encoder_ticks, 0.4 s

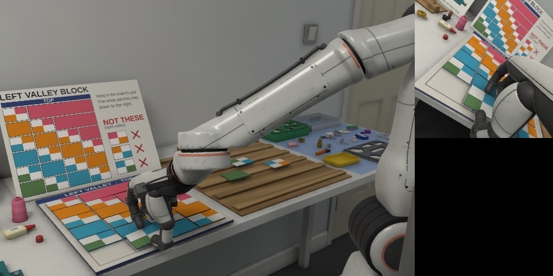R joints -51 -10 135 -70 47 80, 434 280 18, 13 -1 -99, 99 0 13, 27, tips 24 33 155, 24 98 157, 9 63 91, -14 60 81, -31 58 74. Torso joints 316. Base. Camera -243 666 479, 75 -60 -30, -62 -78 2
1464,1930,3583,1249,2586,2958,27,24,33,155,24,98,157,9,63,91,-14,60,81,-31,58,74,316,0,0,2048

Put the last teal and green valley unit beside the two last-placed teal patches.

1463,1936,3587,1240,2580,2974,24,24,34,155,24,97,157,9,63,92,-14,60,81,-30,58,74,316,0,0,2048
